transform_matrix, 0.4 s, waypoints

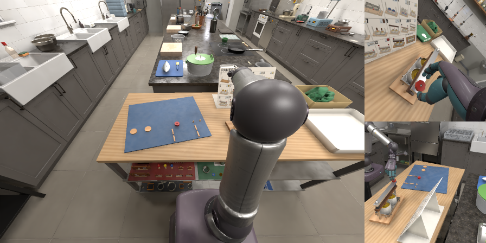R 530 -191 1062, 1 0 -100, 30 -95 0, 45, tips 15 16 125, 23 77 125, 7 77 125, -10 40 66, -21 39 60. Base. Head 0 48. Camera 21 153 1511, 67 0 -74, 0 -100 0
matrix: 0.954 0.300 0.009 0.530 0.301 -0.954 -0.002 -0.191 0.008 0.004 -1.000 1.062; gripper: 0.045; thumb: 0.015 0.016 0.125; index: 0.023 0.077 0.125; middle: 0.007 0.077 0.125; ring: -0.010 0.040 0.066; little: -0.021 0.039 0.060
base: 0.000 0.000 0.000
head: -0.002 0.836

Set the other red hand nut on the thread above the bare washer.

matrix: 0.947 0.321 0.008 0.531 0.321 -0.947 -0.002 -0.184 0.007 0.004 -1.000 1.076; thumb: 0.015 0.017 0.125; index: 0.023 0.076 0.125
